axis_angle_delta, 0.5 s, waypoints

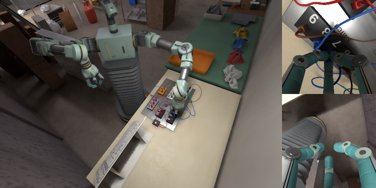R 435 -121 354, 0 0 -100, 0 -100 0, 23, tips 0 -19 146, 17 9 147, -17 10 147. L 552 403 82, 3 2 -100, -78 -63 -3, 2, tips 0 9 145, 8 -4 145, -7 -5 145. Base. Camera 1002 193 947, -60 -4 -80, 7 99 -10

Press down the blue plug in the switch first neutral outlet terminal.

right position: 0.0 0.0 0.0; rotation: -0.32 0.91 0.27 0.1; gripper: 2.3; thumb: 0.0 0.0 0.0; index: 0.0 0.0 0.0; middle: 0.0 0.0 0.0
left position: 0.0 0.3 -0.1; rotation: 0.60 0.73 0.33 0.1; gripper: 0.0; thumb: 0.0 -0.8 -0.4; index: -1.2 0.7 -0.7; middle: 1.0 0.7 -0.7
base: 0.0 0.0 0.0
